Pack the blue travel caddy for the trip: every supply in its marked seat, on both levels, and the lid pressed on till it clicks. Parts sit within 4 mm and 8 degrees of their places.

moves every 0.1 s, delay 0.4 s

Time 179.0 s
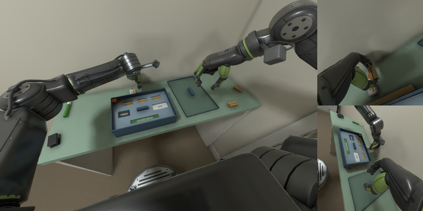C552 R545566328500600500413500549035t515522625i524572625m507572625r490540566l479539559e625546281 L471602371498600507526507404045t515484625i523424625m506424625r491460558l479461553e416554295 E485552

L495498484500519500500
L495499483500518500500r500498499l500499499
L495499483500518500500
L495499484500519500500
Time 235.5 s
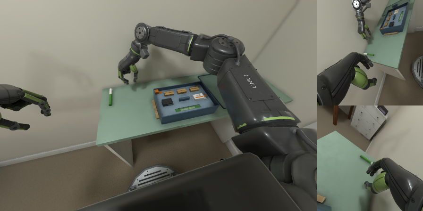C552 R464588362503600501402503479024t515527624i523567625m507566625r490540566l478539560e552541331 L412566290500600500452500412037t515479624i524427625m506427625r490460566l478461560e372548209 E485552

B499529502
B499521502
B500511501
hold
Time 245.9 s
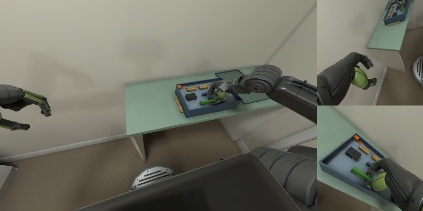C552 R567599338501600497479503598014t516532624i524561625m507560625r490541562l479540556e629560266 L411566291500600500452500412037t515479624i524427625m506427625r490460566l478461560e368548208 E485552

R501501501501498497500
R501503501
R500504500
R498503500
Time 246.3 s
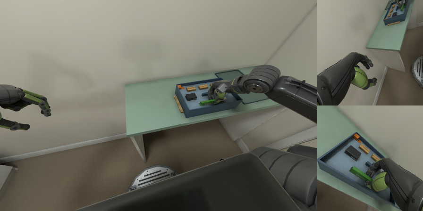C552 R568599339505600498478503597014t516532624i524561625m507560625r490541562l479540556e629559267 L411566291500600500452500412037t515479624i524427625m506427625r490460566l478461560e368548208 E485552

R496501500
R495500500
R496500499
R498501500499500502500
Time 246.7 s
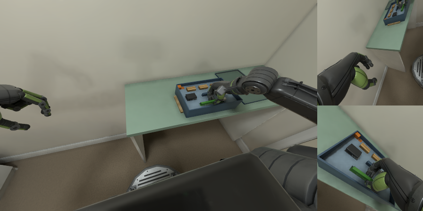C552 R568601339507600499476503597014t516532624i524561625m507560625r490541562l479540556e629559267 L411566291500600500452500412037t515479624i524427625m506427625r490460566l478461560e368548208 E485552

R500501500499500503500
R500501500t500504499
hold
hold
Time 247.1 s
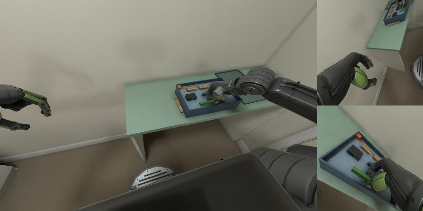C552 R567601339507600499476503597014t515532624i524561625m507560625r490541562l479540556e629558268 L411566291500600500452500412037t515479624i524427625m506427625r490460566l478461560e368548208 E485552

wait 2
Rt500502499m500499500
Rt501500500m500499500
Rt500498500i500502500m500502500
Rt500498500
hold
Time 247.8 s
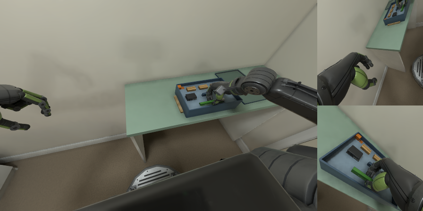C552 R567601339504600499476502597013t515532624i524561625m507560625r490541562l479540556e629559267 L411566291500600500452500412037t515479624i524427625m506427625r490460566l478461560e368548208 E485552

Rm500501500
R500495500i500502500
R500485500i500503501
R500471501i500501500m500501500r500500501l500500501
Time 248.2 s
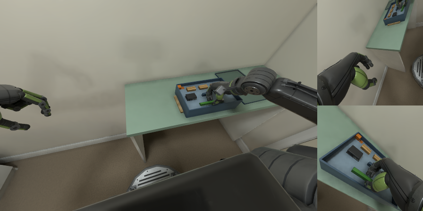C552 R567601339504600499476502597015t515531624i524561624m507561625r490541562l479540556e629559267 L411566291500600500452500412037t515479624i524427625m506427625r490460566l478461560e368548208 E485552

R501459502r500500502l500500502
R511456506500502501500t500499500i500501500m500502500l500499502
R526464513500505501500r500500502l500499502
R539475519500507502500r500500502
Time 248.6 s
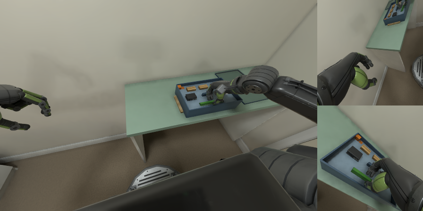C552 R567598338504600498476503597018t515530624i524563625m507562625r490541562l479540556e629559267 L411566291500600500452500412037t515479624i524427625m506427625r490460566l478461560e368548208 E485552

R545486522501508502500l500500501e500508495
R541493521501508501500r500499501e500508497
R532497516501506501500
R519499510501504500500
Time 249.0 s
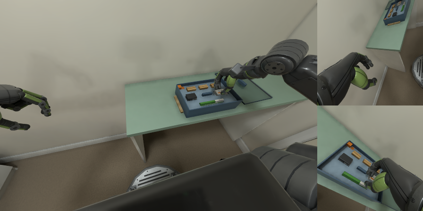C552 R572582341503600499479502598020t515529624i524564625m507564625r490541564l479539558e629557269 L411566291500600500452500412037t515479624i524427625m506427625r490460566l478461560e368548208 E485552

R509500505
R503499502
R501499501500500500500
hold
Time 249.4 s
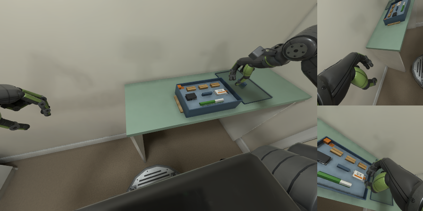C552 R589578349500600500490500599020t515529624i524565625m507564625r490540566l479539559e629560267 L411565291500600500452500412037t515479624i524427625m506427625r490460566l478461560e368548208 E485552

hold
hold
hold
R499498501
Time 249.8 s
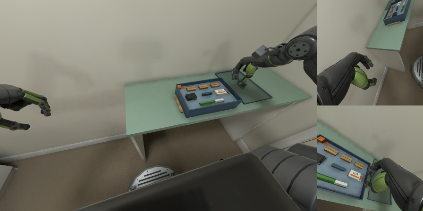C552 R592578351500600500491500600020t515529624i524565625m507564625r490540566l479539559e629560267 L411566291500600500452500412037t515479624i524427625m506427625r490460566l478461560e368548208 E485552

R499495503500500499500
R499489506501500497500
R496482510501500496500
R491476514502500495500
R485472518502499494500
R477471521502497495500
